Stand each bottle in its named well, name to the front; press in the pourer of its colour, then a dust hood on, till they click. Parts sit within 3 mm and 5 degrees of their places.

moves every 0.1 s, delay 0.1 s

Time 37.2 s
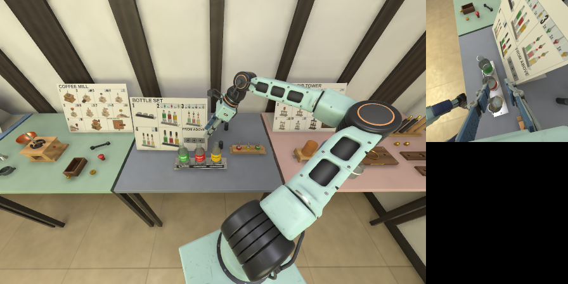C548 R495632378451587505510500600042e591566311

R545514510500534500500
R544518507500533500503
R543522505500533500500
R542524504500534500500
R540524504500534499500e478460492
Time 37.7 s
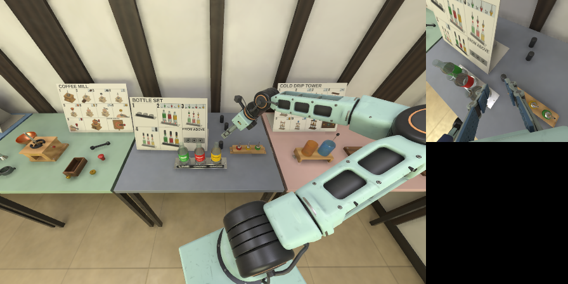C548 R520641383463587534568500574045e596553292

R541525504500534499500
R539524504500532500500
R536521503500530500500e482485513
R531519503500527500500e498503511
R524516504500521500500e507513509
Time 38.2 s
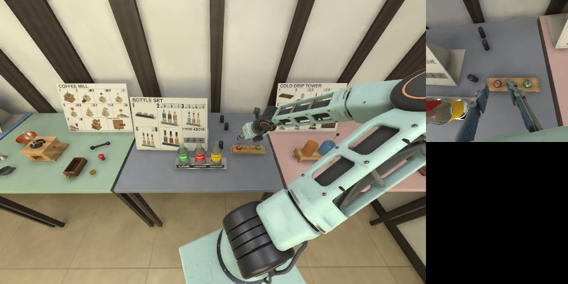C548 R542654386489587549598500521045e584537293

R517512504500515500500e507514507
R510508503500510499500e505511506
R505504501500505499500
hold
hold
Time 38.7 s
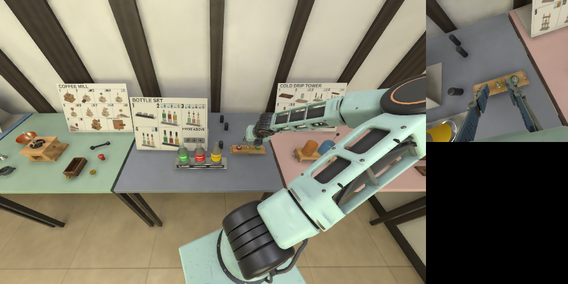C548 R550660387502586550600500496045e587542296

hold
R500509502
R500517505
R501522507
R500523507
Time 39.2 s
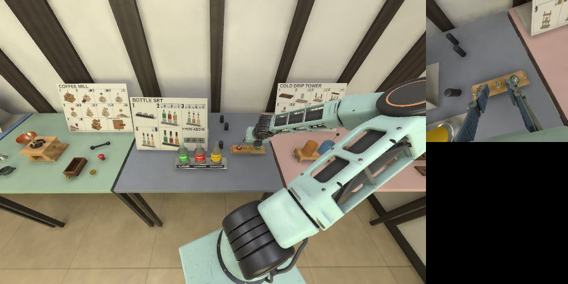C548 R550663388502586550600500496045e588546299

R500521506500502500500
R500516505
R501511504500502500500
R501507502500501500473
R500504501500499500500
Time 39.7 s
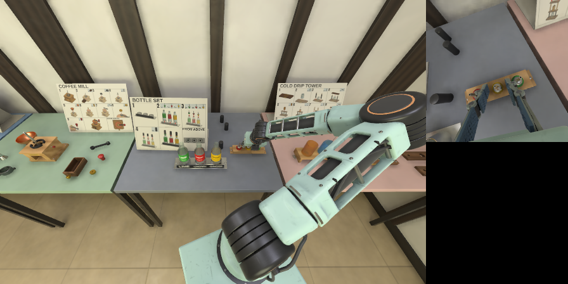C548 R550673391503587550600500493045e591556305

R500501501500498500500
R499501501500498500500
hold
hold
hold
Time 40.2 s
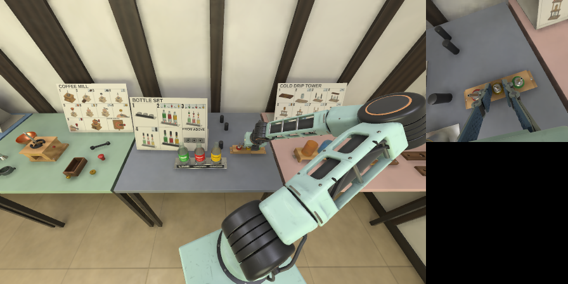C548 R550674392503587550600500495029e591556305

hold
hold
R500490500e500493495
R499478499
R497463498
R492453496
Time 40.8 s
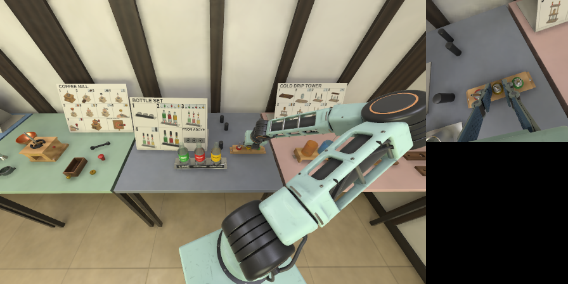C548 R550670392502586550600500496029e590553303

R482449492e475455481
R473452488e474460480
R466456485e472463481
R460461482e472468484
R455469479e472472488
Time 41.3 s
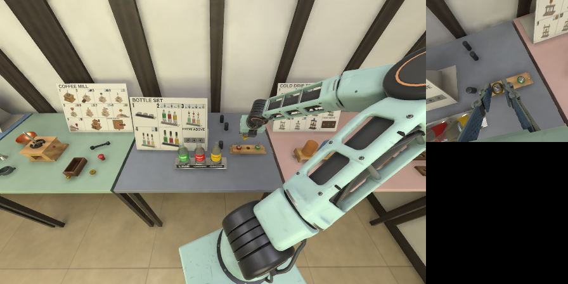C548 R539644386503586550600500496029e576529293

R452477478e472477492
R451483478e472481495
R454488479e475486499
R460493482
R469496486
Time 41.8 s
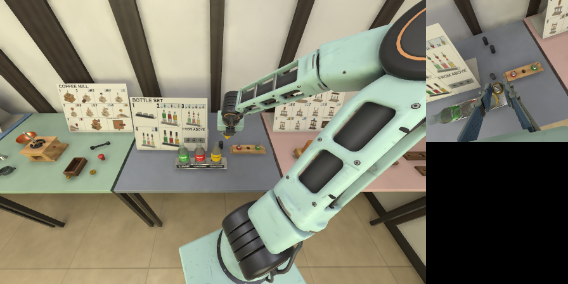C548 R514631374503586550600499495029e560517289

R479500490
R487502494
R494504497
R499505499
R500505500500500501500
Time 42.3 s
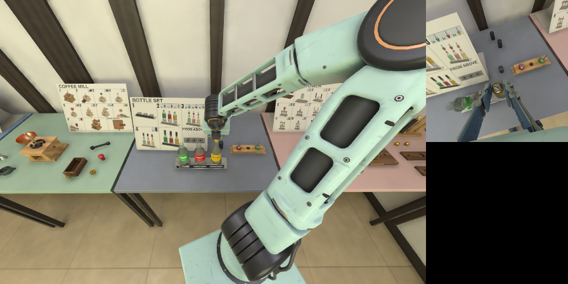C548 R503631369503587550600499495029e554515291

R500504500
hold
hold
hold
R500501500
R499503499
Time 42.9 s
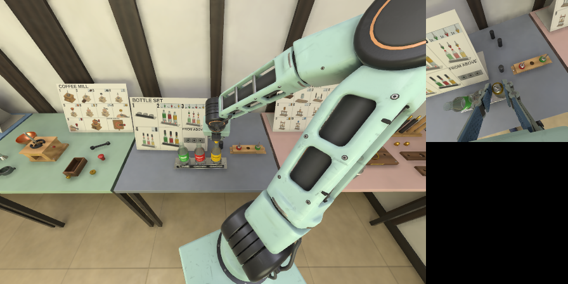C548 R503633369502587550600500495029e554515292

R499505499
R500505500
R500506500
R500506500
R499506500
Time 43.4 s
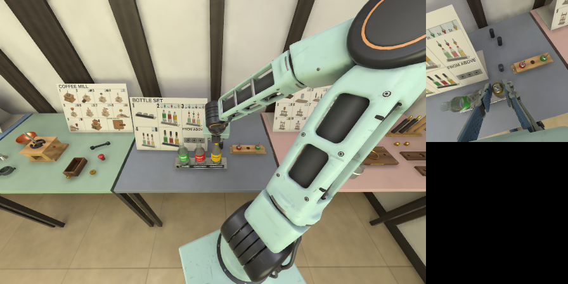C548 R503636369502587550600500496029e554516294

R500505500
R500505500
R500505500
R500506500
R500506500
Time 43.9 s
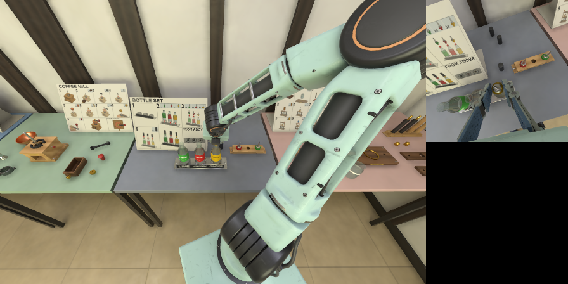C548 R503639369502586550600500495029e554517297

R500507500
R500510500
R500512500
R500501501499500500500
hold
